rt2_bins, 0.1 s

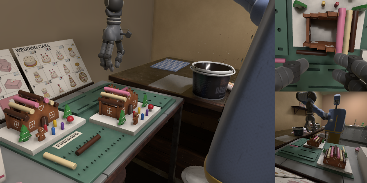R 734 -128 232, 0 2 -100, -16 99 2, 41, tips 0 -33 176, 15 31 178, -15 31 178. Camera 13 620 503, 57 -74 -36, -78 -62 4

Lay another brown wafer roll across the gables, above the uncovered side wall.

0 138 122 115 128 128 128 169 128 131 128 128 125 128 128 125 128
